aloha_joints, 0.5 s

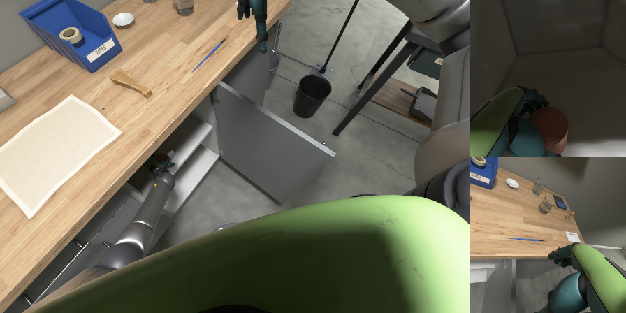R joints 82 52 -60 124 64 -97 62, 495 -194 1149, 0 0 -100, 100 0 0, 96, tips 15 -12 123, 21 106 124, 4 106 125, -13 107 122, -28 104 102. L joints 16 3 -29 42 -63 -33 140, 574 173 561, 48 -24 -84, -62 -78 -13, 84, tips 15 3 124, 21 -96 125, 4 -96 126, -13 -97 122, -28 -97 106. Camera 107 -20 1429, 39 -14 -91, -33 -94 0
[0.273, 0.056, -0.509, 0.739, -1.093, -0.568, 2.440, 0.88, 0.015, 0.003, 0.124, 0.021, -0.096, 0.125, 0.004, -0.096, 0.126, -0.013, -0.097, 0.122, -0.028, -0.097, 0.106, 1.424, 0.915, -1.049, 2.158, 1.113, -1.696, 1.089, 1.00, 0.015, -0.012, 0.123, 0.021, 0.106, 0.124, 0.004, 0.106, 0.125, -0.013, 0.107, 0.122, -0.028, 0.104, 0.102]

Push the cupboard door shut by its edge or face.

[0.201, 0.082, -0.486, 0.897, -1.002, -0.605, 2.308, 1.00, 0.015, 0.010, 0.123, 0.021, -0.103, 0.125, 0.004, -0.104, 0.126, -0.013, -0.105, 0.122, -0.028, -0.103, 0.103, 1.423, 0.916, -1.049, 2.159, 1.112, -1.695, 1.089, 1.00, 0.015, -0.012, 0.123, 0.021, 0.106, 0.124, 0.004, 0.106, 0.125, -0.013, 0.107, 0.122, -0.028, 0.104, 0.102]
